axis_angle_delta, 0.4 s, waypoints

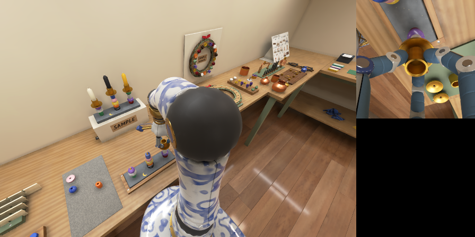R 366 -84 146, 1 -1 -100, 56 -83 1, 25, tips 0 -20 146, 19 10 146, -15 13 147. Base. Camera 6 101 682, 58 -43 -69, -60 -80 0

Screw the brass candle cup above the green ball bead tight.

position: 0.0 0.1 -0.1; rotation: 0.71 0.00 -0.70 0.2; gripper: 3.7; thumb: 0.0 -0.7 0.0; index: 0.6 0.4 0.0; middle: -0.8 0.2 -0.1
base: 0.0 0.0 0.0
